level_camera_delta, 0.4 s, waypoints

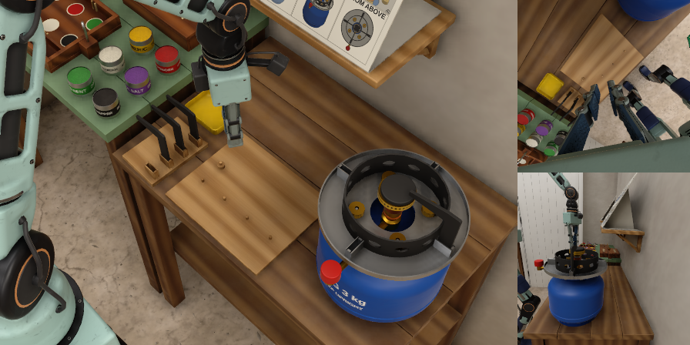R -62 976 761, 2 100 0, 20 0 -98, 19. Camera 1214, -2 82 57, 100 2 0

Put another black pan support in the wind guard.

R422542552500563500500
